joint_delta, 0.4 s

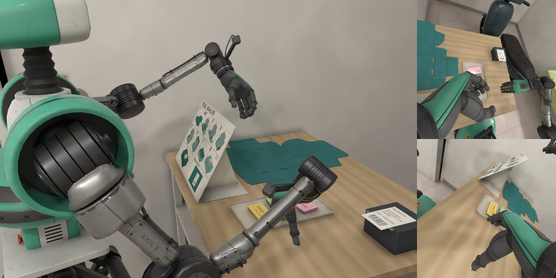R joints 27 16 2 93 52 -104 -64, 484 -213 104, 0 0 -100, 25 97 0, 96, tips 15 -12 123, 21 106 124, 4 106 125, -13 107 122, -28 104 102. L joints 77 27 -46 69 94 -89 51, 552 52 352, -52 -66 -54, -83 23 51, 39, tips 15 -21 124, 21 -74 125, 4 -75 125, -12 -75 122, -27 -77 109. Torso joints 317. Base. Camera -39 -756 624, 47 81 -35, 85 -52 -5

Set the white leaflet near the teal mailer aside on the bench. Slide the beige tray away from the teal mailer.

R500499499500499500501500t500500500i500500500m500500500r500500500l500500500 L499503500503499501500501t499502500i500500500m500502500r500501500 B500501500
